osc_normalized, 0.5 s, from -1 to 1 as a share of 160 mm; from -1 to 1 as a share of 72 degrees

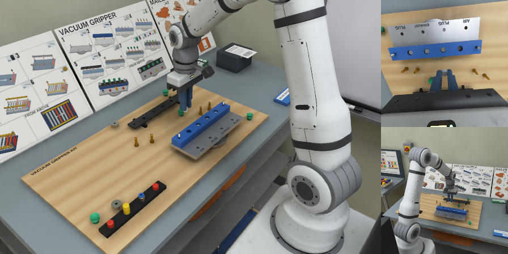R 520 -115 113, 0 -1 -100, 0 100 -1, 13. Base. Camera -35 549 680, 50 -62 -60, -78 -63 1

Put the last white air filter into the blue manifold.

[-0.264, 0.247, -0.119, 0.000, 0.000, 0.000, 1.00, 0.000, 0.000, 0.000]
